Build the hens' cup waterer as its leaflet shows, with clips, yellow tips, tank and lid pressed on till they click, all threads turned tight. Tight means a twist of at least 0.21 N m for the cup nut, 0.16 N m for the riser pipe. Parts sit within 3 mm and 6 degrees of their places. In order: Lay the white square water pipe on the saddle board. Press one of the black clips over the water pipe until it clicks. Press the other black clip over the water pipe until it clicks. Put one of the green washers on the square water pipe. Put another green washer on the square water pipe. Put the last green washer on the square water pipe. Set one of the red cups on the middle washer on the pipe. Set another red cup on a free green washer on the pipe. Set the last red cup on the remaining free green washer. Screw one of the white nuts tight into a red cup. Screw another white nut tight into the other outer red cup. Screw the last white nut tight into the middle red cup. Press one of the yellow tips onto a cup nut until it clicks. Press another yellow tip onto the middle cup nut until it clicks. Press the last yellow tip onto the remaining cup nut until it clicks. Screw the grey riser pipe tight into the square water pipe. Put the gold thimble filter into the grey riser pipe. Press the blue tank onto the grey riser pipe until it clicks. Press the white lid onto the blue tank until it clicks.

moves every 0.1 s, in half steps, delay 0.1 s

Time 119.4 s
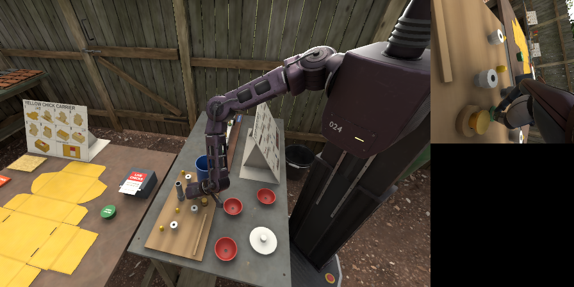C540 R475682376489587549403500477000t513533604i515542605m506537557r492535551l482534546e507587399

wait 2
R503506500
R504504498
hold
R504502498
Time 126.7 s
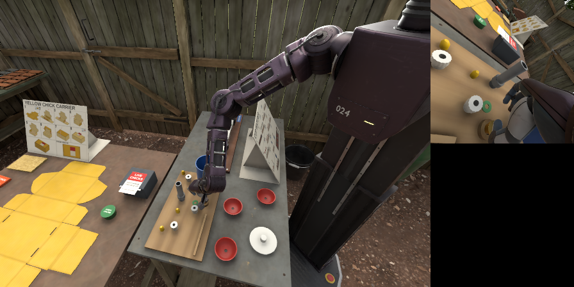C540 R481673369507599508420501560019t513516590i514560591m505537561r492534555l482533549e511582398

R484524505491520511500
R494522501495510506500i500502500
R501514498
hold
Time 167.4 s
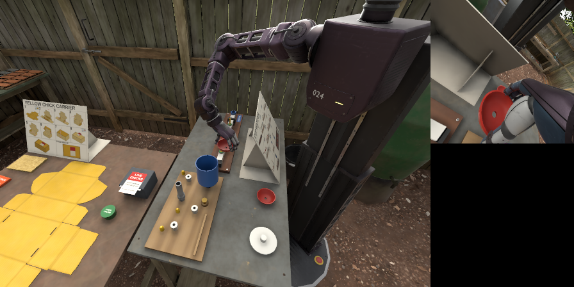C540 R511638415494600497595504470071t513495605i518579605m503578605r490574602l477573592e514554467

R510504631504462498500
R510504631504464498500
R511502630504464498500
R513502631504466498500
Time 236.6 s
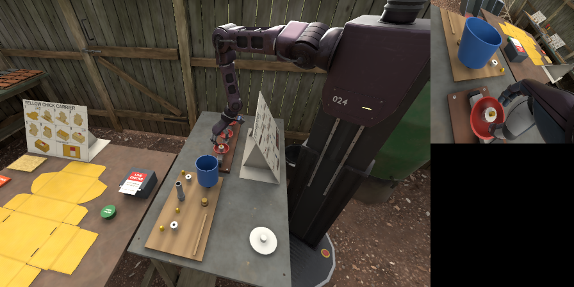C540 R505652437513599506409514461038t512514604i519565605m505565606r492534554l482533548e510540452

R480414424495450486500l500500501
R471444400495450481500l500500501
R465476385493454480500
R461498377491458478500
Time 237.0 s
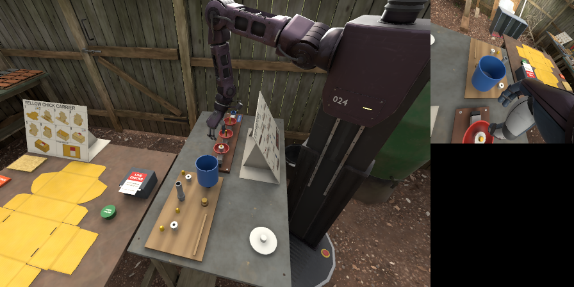C540 R502635424519598508427520434038t512514604i519565605m505565606r492534555l482533550e506522443

R462510379490466480500
R462512382492476484500e501586521
R466510383495482491500e517624533
R462510385498488503500e541668539
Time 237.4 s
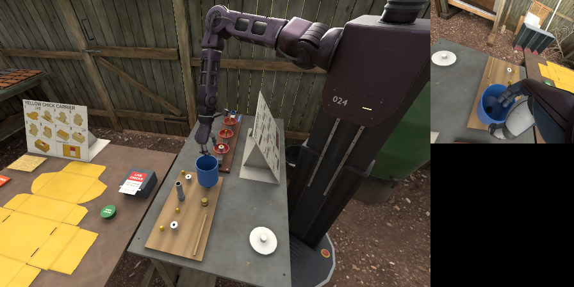C540 R494636400531595509449524417038t512514604i519565605m505565606r492534555l482533550e506532446

R456508380497492513500e540688503
R453508388503496520500
R450504378503492522500
R443502380502488524500
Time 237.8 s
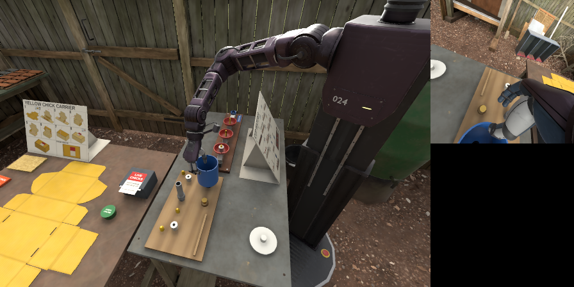C540 R485638377526596510453521414038t512514604i519565605m505565606r492534555l482533550e513566447

R436498390502486524500
R427496401501484518500
R425496414502484514500
R434504429500486510500
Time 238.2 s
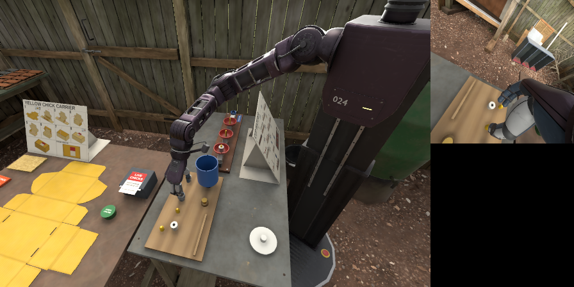C540 R471638354511599512458516411038t512514604i519565605m505565606r492534555l482533550e509581426

R450516447500490507500
R473524469
R490524490500496503500
R499516502
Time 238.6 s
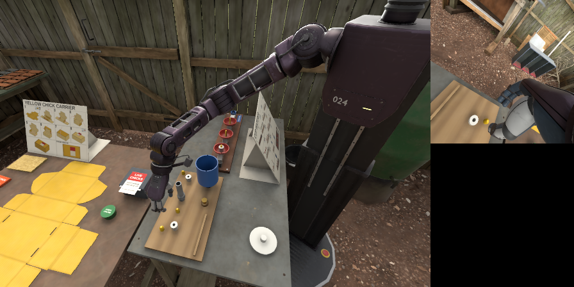C540 R460640341506599513464514408038t512514604i519565605m505565606r492534555l482533550e507584408

hold
hold
hold
hold
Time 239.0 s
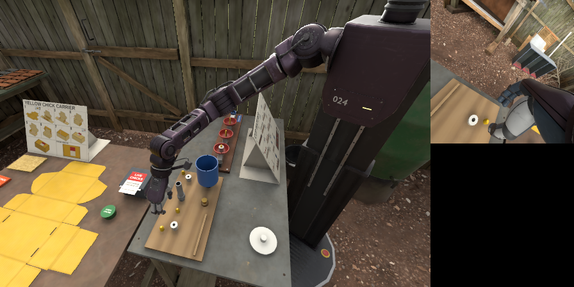C540 R459642342505599513464514408038t512514604i519565605m505565606r492534555l482533550e507584407

hold
hold
R503500502
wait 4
R501508498e498510499
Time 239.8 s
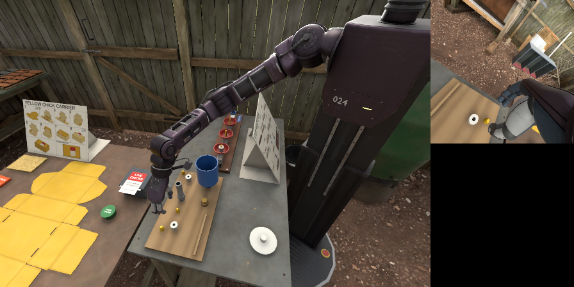C540 R460642342505599513464514408038t512514604i519565605m505565606r492534555l482533550e507584407

R503522500e498524499
R503538500e500538500
R503548500e501544498
R503552500e501546496
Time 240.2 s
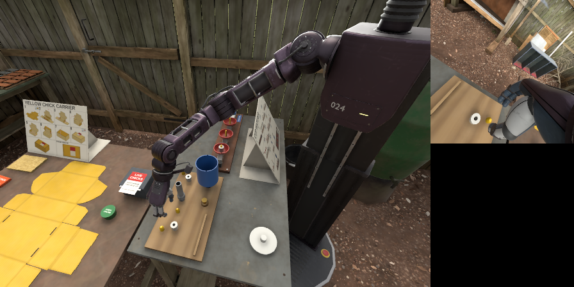C540 R460648342505599513464514408038t512514604i519565605m505565606r492534555l482533550e507589407

R503546500e501544496
R501538498e500540500
R503536500e499540502
R503538500e499542502
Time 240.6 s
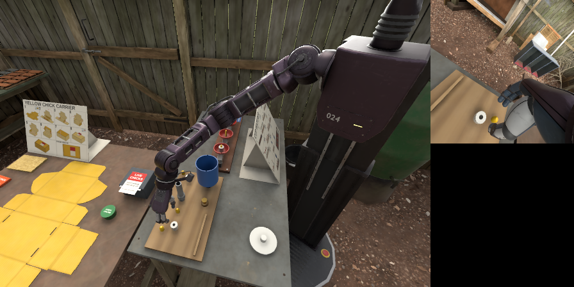C540 R459658342505599513465514408038t512514604i519565605m505565606r492534555l482533550e507598407

R503540500e500542500
R501540498e498542499
R501542498e498544499
R502540501e499544502
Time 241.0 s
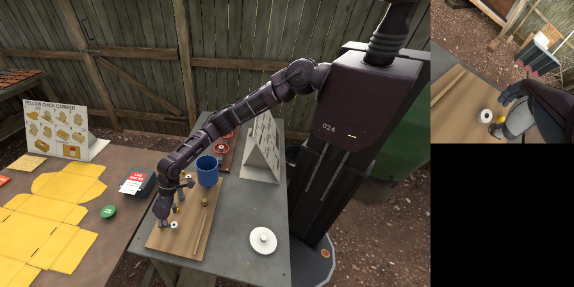C540 R460667342505599513465514408038t512514604i519565605m505565606r492534555l482533550e507606407

R502530501e498540506
R503514500e498524503
hold
hold
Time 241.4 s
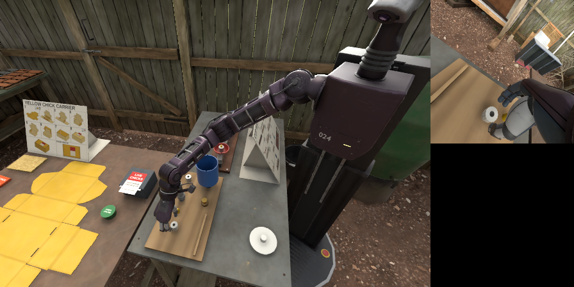C540 R459672342505599513464514408038t512514604i519565605m505565606r492534555l482533550e507614407

hold
hold
R503520500
R504536501
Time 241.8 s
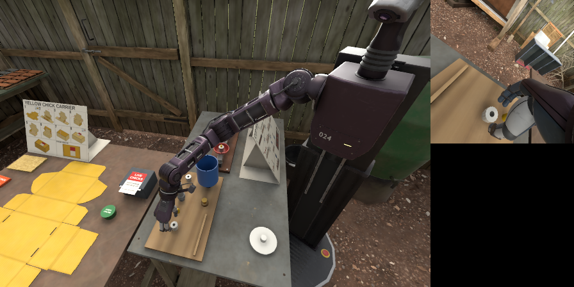C540 R459672342505599513464514408038t512514604i519565605m505565606r492534555l482533550e507614407

R504536501
R503522500
R501510498
hold
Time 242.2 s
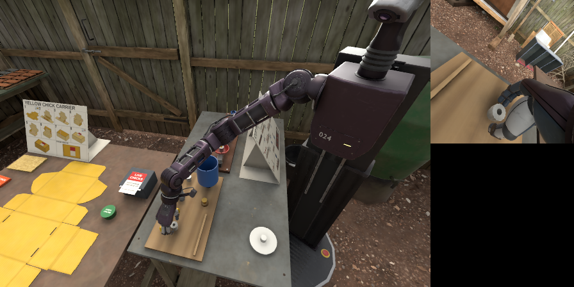C540 R460679342505599513464514408038t512514604i519565605m505565606r492534555l482533550e508616405

hold
hold
Rt500511500i500488500m500488500
Rm500487500
Rt500511500i500489500m500491500
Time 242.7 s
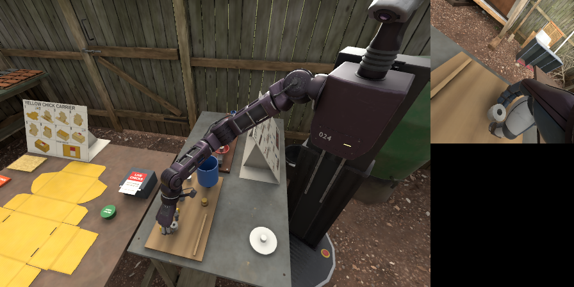C540 R460679342505599513464514408028t512519604i520559606m506559606r492534555l482533550e508616405

Rt501504499i500498499m500498498
Rt502512496i499496498m500497497r500500498l500500498
Rt502518494i499493497m499494496l501500498
Rt502516495r500500497
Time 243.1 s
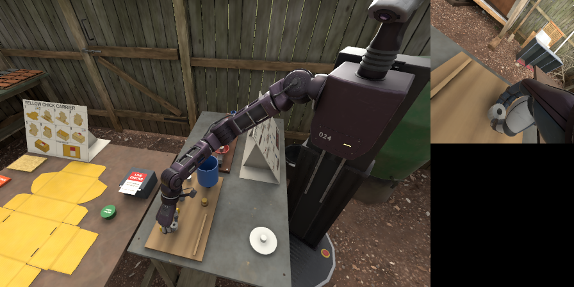C540 R460679342505599513464514408021t512523604i520557605m506556605r492534554l482533549e508616405

Rt502515495i499490497m500492497l501501498
Rt502515496m500492498r500500498
Ri498489497r500500498l500500498
hold
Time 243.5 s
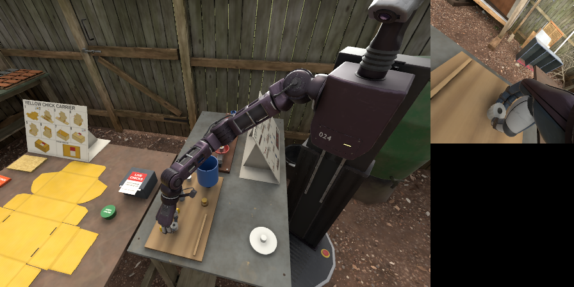C540 R460679342505599513464514408019t512524604i520557605m505555605r492534552l483534547e508616405

Rr500500498l500500498
hold
R503488500t502516495i499490498m500494498r500500498l500501498
R503470500
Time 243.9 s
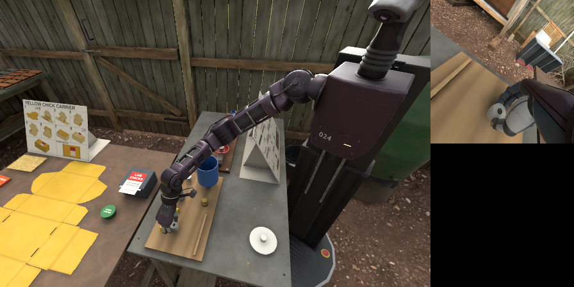C540 R460679342505599513464514408019t512523604i520556605m505554605r492534550l482533545e508616405

R503446500
R503426500i498490497r500501499l500501499
R502420501
R502428501
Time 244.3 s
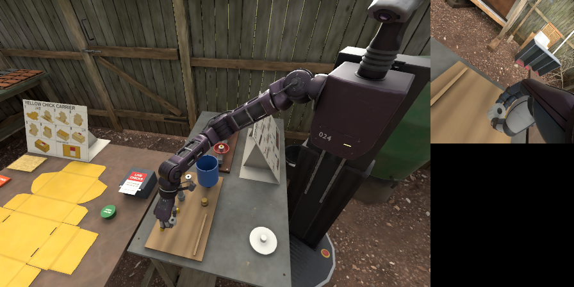C540 R460667342505599513464514408019t512524604i520556606m505554605r492534548l482535543e507613408

R503452500
R501478498r499501499
R501494498
hold
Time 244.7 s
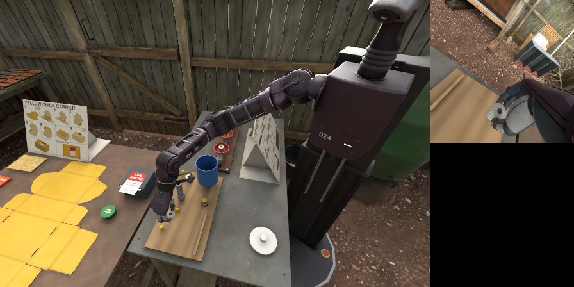C540 R460659342505599513464514408019t512524604i520556606m505554605r492535547l482535543e505610411

R503498500
B500500499
B503500490
B509499473
B515499456
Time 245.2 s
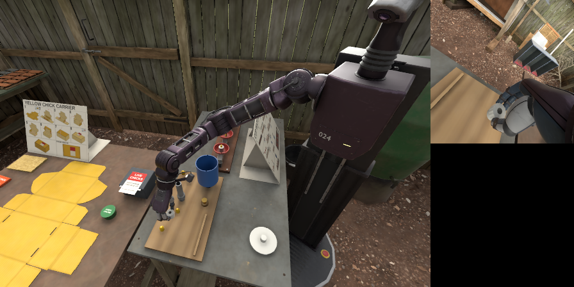C540 R459658344505599513463514408019t512524604i520556606m505554605r491536547l482535543e504610412

B518499444
B519499439
B518498443
B514499456
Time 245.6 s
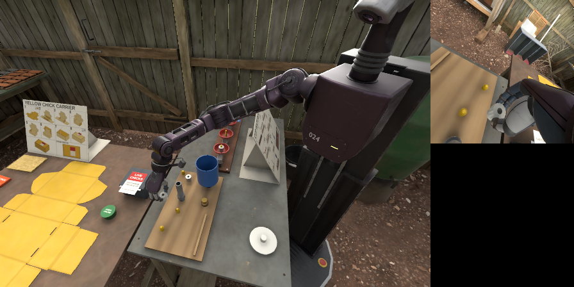C540 R447659365508599512448514416019t512524604i520556606m505554605r491536547l482535543e504610423

B509499473
hold
hold
hold
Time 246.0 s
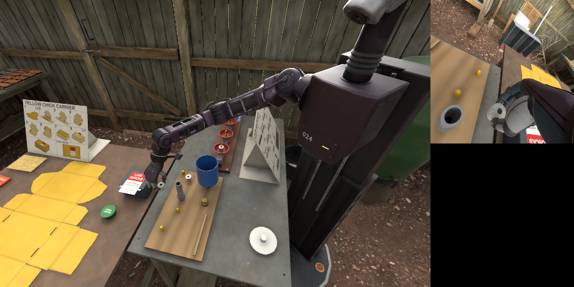C540 R444659374508599511442514419019t512524604i520556606m505554605r491536547l482535543e505610430

Rt501515495r500501500
hold
hold
R510484513
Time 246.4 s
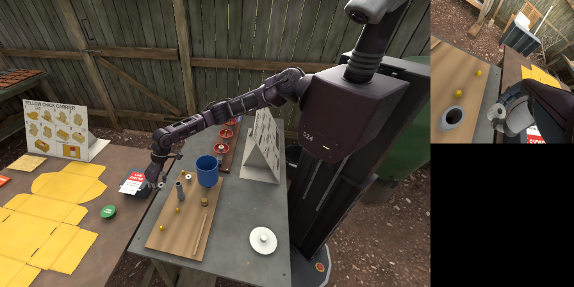C540 R444659374508599511443514419019t512524604i520556606m505555605r491536547l482535543e505610429

R520470533
R536474565502502501500
R548486592503504500500
R557496610506504499500
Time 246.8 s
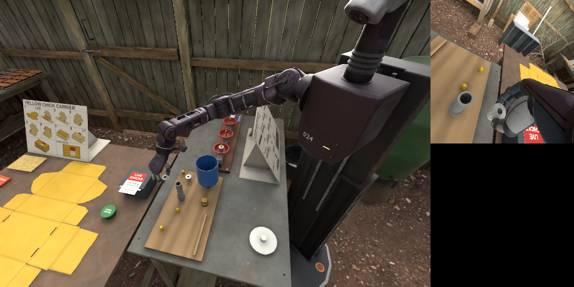C540 R449655383508599512442514420019t512524604i520556606m505555605r491536547l482535543e507607438

R562502616508504499500
R564506617511504499500
R565506618514504498500
R563504614515504497500
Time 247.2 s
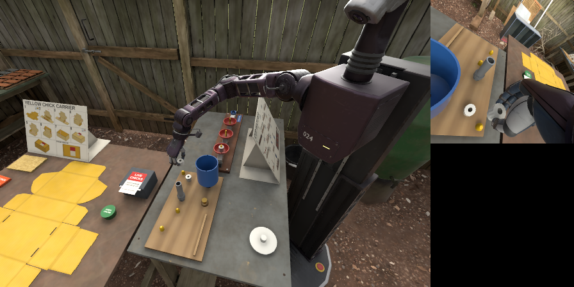C540 R461655407508598518439519423019t511524604i520556606m505555605r491536547l482535543e517594459

R565504613515504497500e482304507
R564502610512506497500e477330474
R565496616510510500500
R567494617505514504500
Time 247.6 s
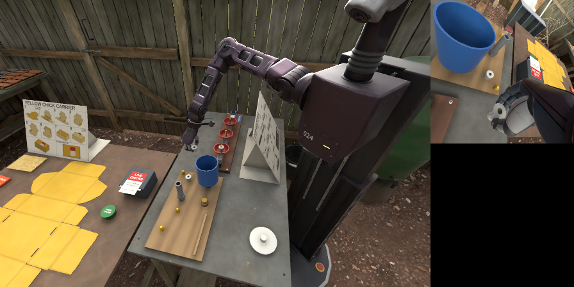C540 R474656432510596527437527427019t511524604i520556606m505555605r491536547l482535543e516558463

R569492617499516504500i499489496m500495498
R575492616494520505500
R576488614491524505500
R577484613488528506500
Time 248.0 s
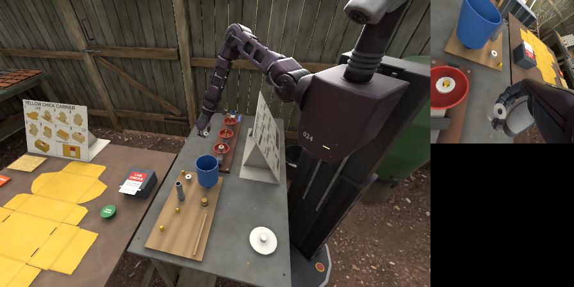C540 R487654456509597523427522435019t511524604i520556605m505555605r491536547l482535543e523546465

R577478613487530507500
R578470608488534506500
R577464603489536504500
R577464600492534504500t504516496
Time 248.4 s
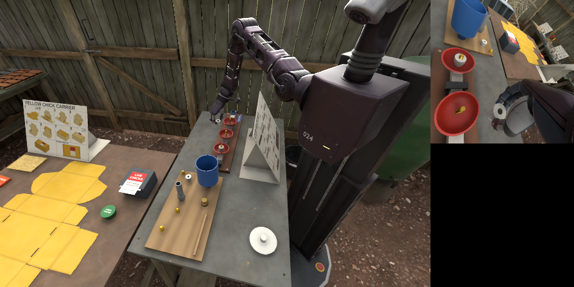C540 R503649479508599512413513452019t511524604i520556605m505555605r491536547l482535543e529541467

R575474593495532504500
R563502576496528502500
R545528553499520502500
R524540528500512500500
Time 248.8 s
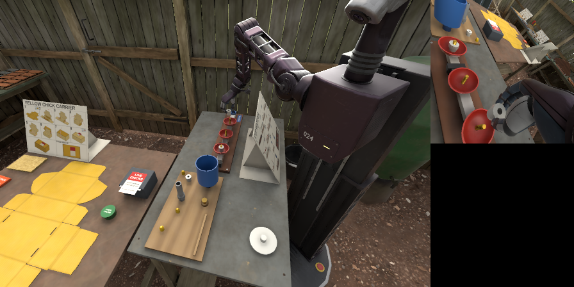C540 R517646496507600505405508471019t512523604i520556605m505554605r491536547l482535543e531543469

R508534509501506498500
R501520498
hold
hold
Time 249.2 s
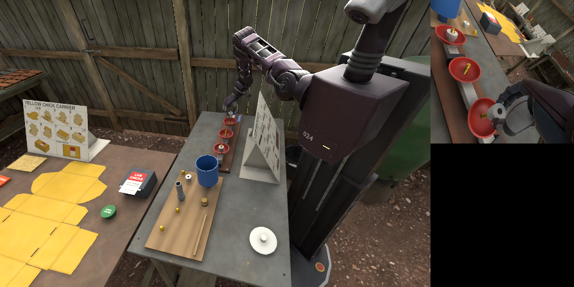C540 R519652499508600505404509475019t512523604i520556605m505554605r491536547l482535543e530550471

hold
hold
hold
R496498495
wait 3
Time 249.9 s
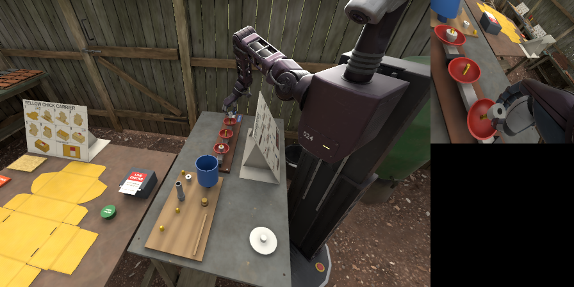C540 R518652499508600505404509475019t512523604i520556605m505554605r491536547l482535543e530550471

R498504499
R497510500
hold
hold
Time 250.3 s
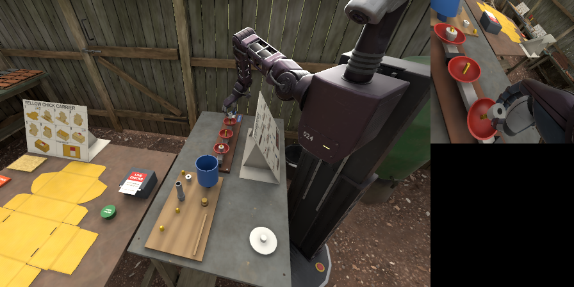C540 R518653499508600505404509475019t512523604i520556605m505554605r491536547l482535543e530551471

hold
Rt503516495i497488496m501496499
R500500497
hold
R500504497
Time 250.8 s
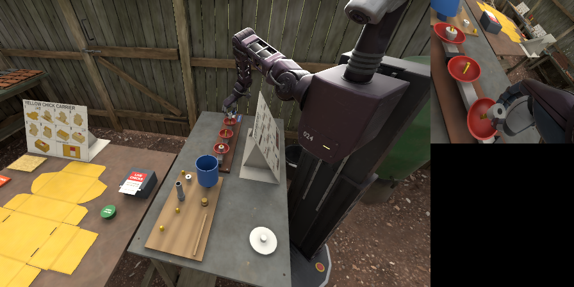C540 R518654499508600505404509475019t512523604i519556605m506555605r491536547l482535543e530552471

R500508497i499489497
R500510497
R500510497
R500510497
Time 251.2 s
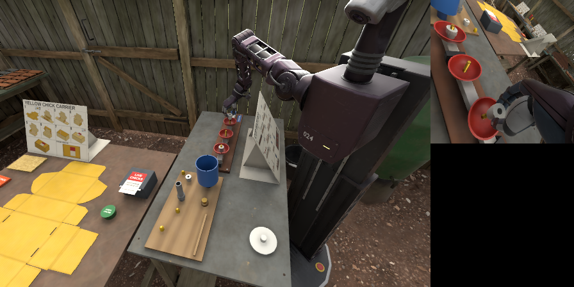C540 R518655499508600505404509475019t512524604i519556605m506555605r491536547l482535543e530553471

R500510497
R500510497
R501510498
R501510498
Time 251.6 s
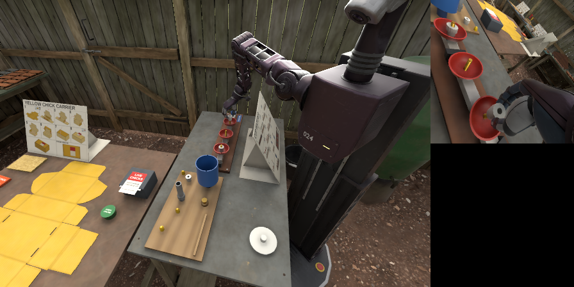C540 R518657499508600505404509475019t512524604i520556605m506555605r491536547l482535543e529555472

R500510497
R500512497
R500510497
R500510497
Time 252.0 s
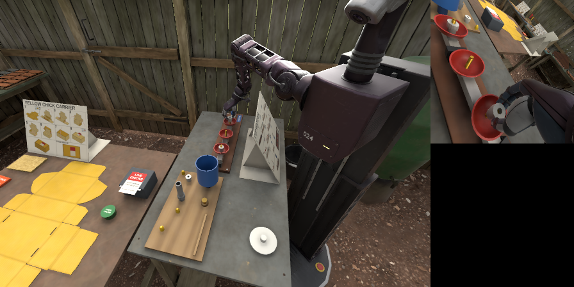C540 R518660499508600505404509475019t512524604i520556605m506555605r491536547l482535543e529558472

R500510497
R500510497
R501510498
hold
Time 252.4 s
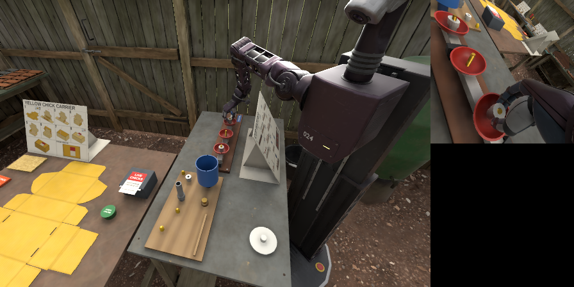C540 R518662499508600505404509475019t512524604i520556605m506555605r491536547l482535543e528560472

hold
hold
R501500496500512500500
R501500496500528500500t502515496
